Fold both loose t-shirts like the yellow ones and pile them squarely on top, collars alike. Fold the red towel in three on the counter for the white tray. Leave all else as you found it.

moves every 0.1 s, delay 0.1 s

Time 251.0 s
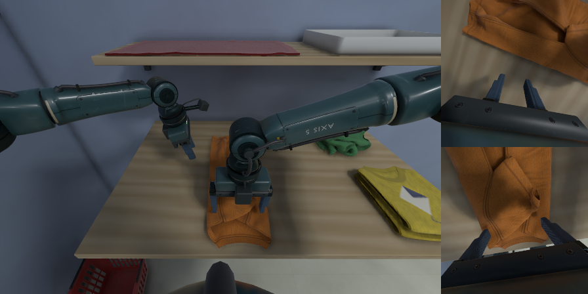C539 R511599310500600500600500500107e581518304 L476590357521597514517510402041e407531301 E500538

R500508501
R500506501
R500504501
hold
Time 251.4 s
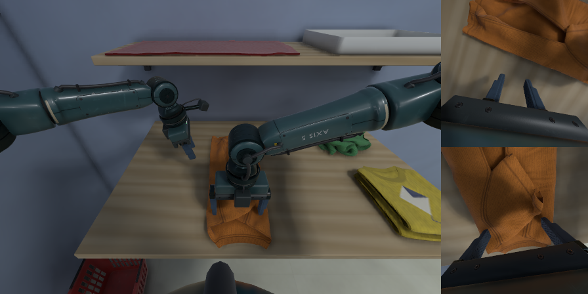C539 R511602311499600500600501500107e581520304 L476590357521597514517510402041e407531301 E500538

hold
R500500500500500499497
Re497496500
hold
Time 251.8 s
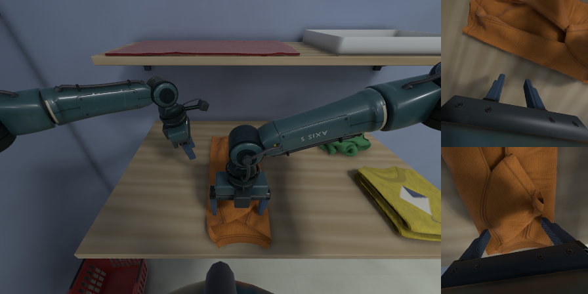C539 R511602311500600500600500500104e580520305 L476590357521597514517510402041e407531301 E500538

hold
hold
R499500500
R499501500501500501503
R500502500
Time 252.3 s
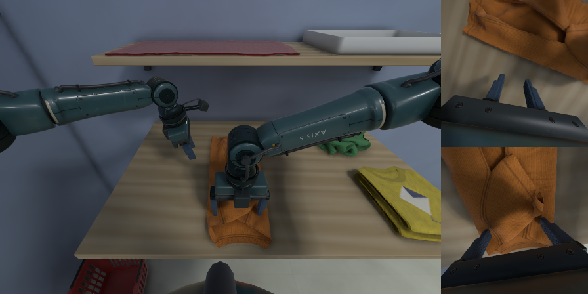C539 R511603311500600500600500500104e580519305 L476590357521597514517510402041e407531301 E500538

R501502500500500500497
R500502500
R500502500
R500502500
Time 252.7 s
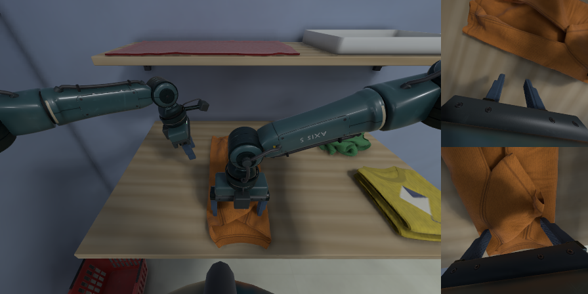C539 R511603311500600500600500500104e580520305 L476590357521597514517510402041e407531301 E500538

hold
R500502500
R500502500500500500503
R500502498
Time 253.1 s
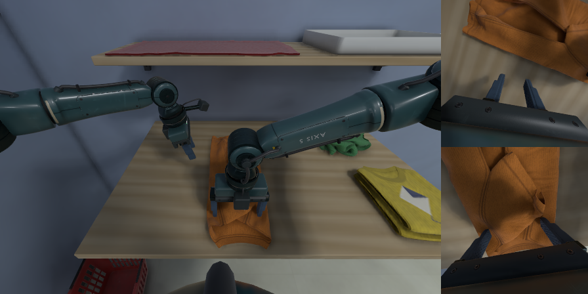C539 R511604311500600500600500500104e580520305 L476590357521597514517510402041e407531301 E500538

R500502496500500500497
R500502493
R500502492
R500502492
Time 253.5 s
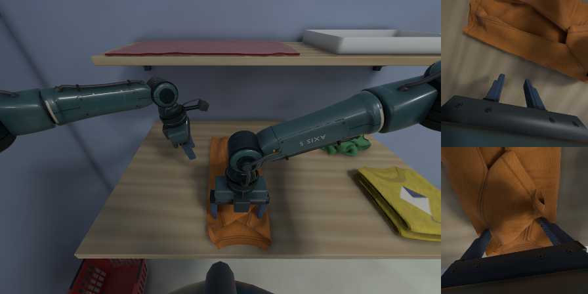C539 R511605310500600500600500500104e579520305 L476590357521597514517510402041e407531301 E500538

R500502492
R500501491
R500501491499500500503
R500502492
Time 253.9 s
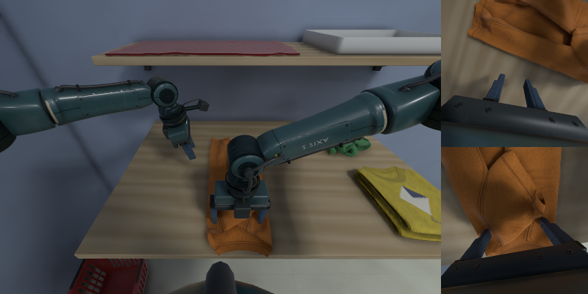C539 R511605306500600500600500500104e579520305 L476590357521597514517510402041e407531301 E500538

R500502492
R500501492500500500497
R500502491
R500502492
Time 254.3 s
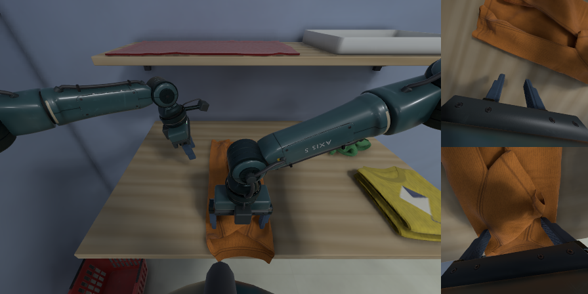C539 R511605303500600500600500500104e579520305 L476590357521597514517510402041e407531301 E500538

R500501491
R499501491
R499502492
R500502492500500500503
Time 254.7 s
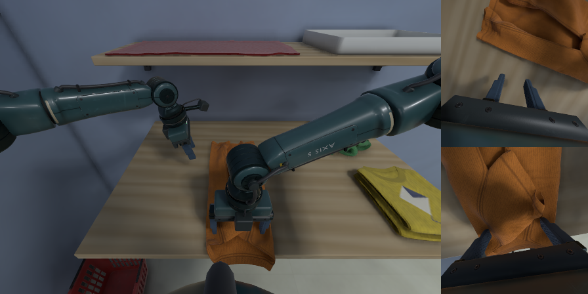C539 R511605300500600500600500500104e579519305 L476590357521597514517510402041e407531301 E500538

R500501491
R500501493
R500501496499500500497
hold
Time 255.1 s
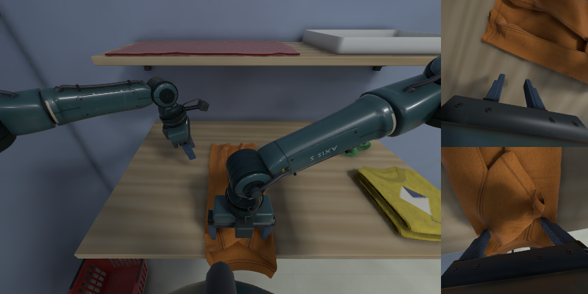C539 R511605297500600501600500500107e578519305 L476590357521597514517510402041e407531301 E500538

hold
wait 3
R500496500
R500490500500500500497
R500484501
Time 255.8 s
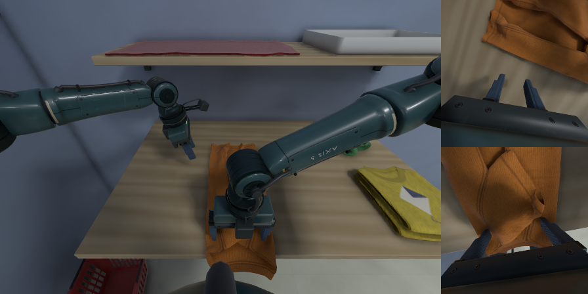C539 R511604297500600500600500500104e579519305 L476590357521597514517510402041e407531301 E500538

R501480501500500500497
R502480502
R504482503500501501495
R507487506500504502500
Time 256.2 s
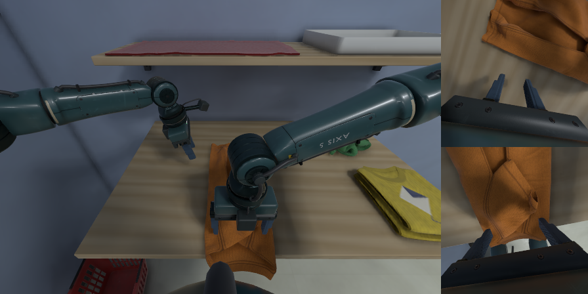C539 R511597297500600500600500500098e581515303 L476590357521597514517510402041e407531301 E500538

R510490510500507502494
R514491513500510503500
R517492516500513504495
R519493518500515504500
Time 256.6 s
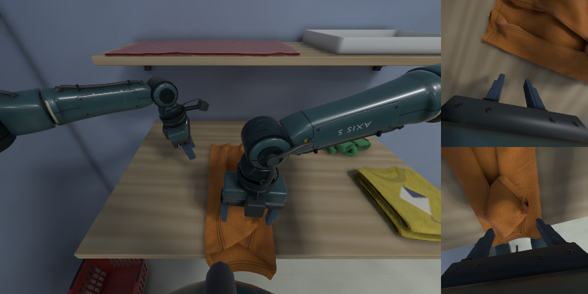C539 R515591301497600500599503490087e589514299 L476590357521597514517510402041e407531301 E500538

R520494520500517504494e524500485
R520495521501518504500
R520496522501518504496
R519497522500517504500
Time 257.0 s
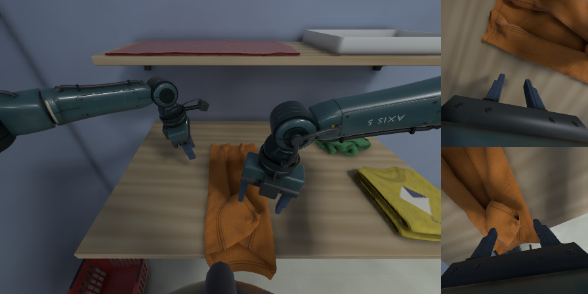C539 R523589309490600502594510467076e600514293 L476590357521597514517510402041e407531301 E500538

R516498521499517504496
R512499519499516503500
R510500519500515502496
R509500518499514502500
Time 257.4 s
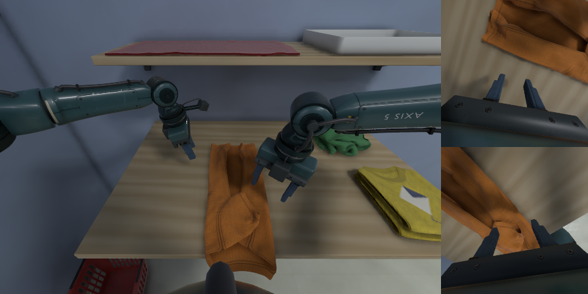C539 R530588318486599504582514444068e606517289 L476590357521597514517510402041e407531301 E500538

R508500518499514502496
R508500518499514502500
R508500518499514502496e501499499
R508501518499514502500e499498500
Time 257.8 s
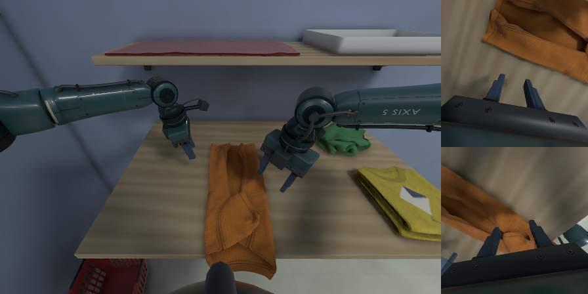C539 R534588326484598506568516428060e608519288 L476590357521597514517510402041e407531301 E500538

R507500519499514502497
R507500518498513502500
R506500518498513502497
R506501519498514502500
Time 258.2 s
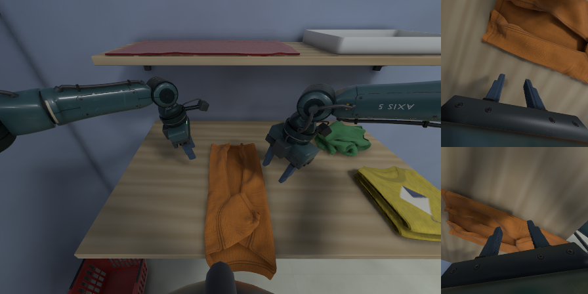C539 R537588334482598507551516416053e607519288 L476590357521597514517510402041e407531301 E500538

R505501519498514502497
R505501519498514502500
R504501519498514502500
R504501519498514502500
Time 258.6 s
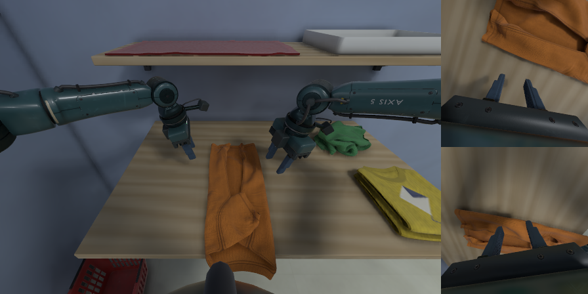C539 R539588342481598508532514406047e606520290 L476590357521597514517510402041e407531301 E500538

R503501518498513502496
R502502517498512502500
R501502516498511502500
R501501512498508501500
